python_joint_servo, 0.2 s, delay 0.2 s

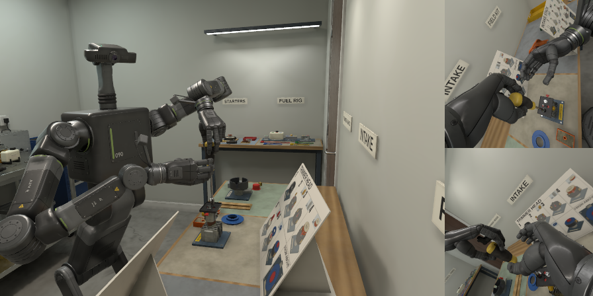R joints 32 44 -40 129 51 -26 96, 393 -3 1182, -7 100 -5, 100 7 0, 61, tips 15 9 125, 21 84 125, 4 85 125, -12 85 121, -27 87 109. L joints 124 44 -101 123 90 -62 49, 384 73 1206, 0 0 -100, -82 57 0, 24, tips 16 -28 124, 24 -65 125, 6 -68 125, -10 -40 61, -21 -40 55. Torso joints 384. Base. Camera 928 -793 1420, -48 85 -20, 87 49 -3
right.servo_j([0.557, 0.771, -0.704, 2.260, 0.897, -0.460, 1.676])
right.gripper.move(0.061)
right.move_thumb(0.015, 0.009, 0.125)
right.move_index(0.021, 0.084, 0.125)
right.move_middle(0.004, 0.085, 0.125)
right.move_ring(-0.012, 0.085, 0.121)
right.move_little(-0.027, 0.087, 0.109)
left.servo_j([2.166, 0.766, -1.757, 2.153, 1.579, -1.079, 0.854])
left.gripper.move(0.024)
left.move_thumb(0.016, -0.028, 0.124)
left.move_index(0.024, -0.065, 0.125)
left.move_middle(0.006, -0.068, 0.125)
left.move_ring(-0.010, -0.040, 0.061)
left.move_little(-0.021, -0.040, 0.055)
torso.move(0.384)
base.move(0.000, 0.000, 0.000)

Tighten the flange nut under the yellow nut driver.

right.move_thumb(0.015, 0.008, 0.124)
right.move_index(0.021, 0.085, 0.125)
left.servo_j([1.949, 0.808, -1.588, 1.953, 1.996, -1.066, -0.140])
left.gripper.move(0.009)
left.move_thumb(0.017, -0.059, 0.112)
left.move_index(0.022, -0.050, 0.120)
left.move_middle(0.005, -0.051, 0.119)
left.move_ring(-0.010, -0.041, 0.058)
left.move_little(-0.021, -0.040, 0.053)
